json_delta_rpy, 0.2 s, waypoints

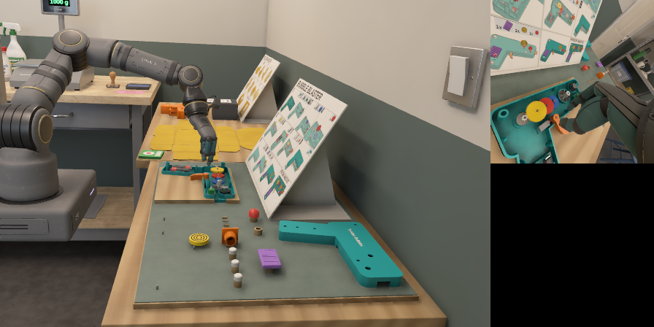R 477 99 80, -3 7 -100, 36 -93 -7, 10, tips 13 24 104, 13 55 106, 6 36 57. Base. Camera 451 -1063 442, 11 95 -30, 99 -9 5

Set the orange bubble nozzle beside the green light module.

{"arm": {"position": {"x": -0.7, "y": 0.0, "z": 19.7}, "rotation": {"roll": -0.1, "pitch": 0.1, "yaw": 0.0}, "grip": 0.11, "thumb": {"thumb_x": 0.0, "thumb_y": 1.1, "thumb_z": 0.0}, "index": {"index_x": 0.0, "index_y": -0.1, "index_z": 0.0}, "middle": {"middle_x": 0.0, "middle_y": 0.0, "middle_z": 2.0}}, "base": {"forward": -0.2, "left": -0.1, "turn_left": 0.0}}
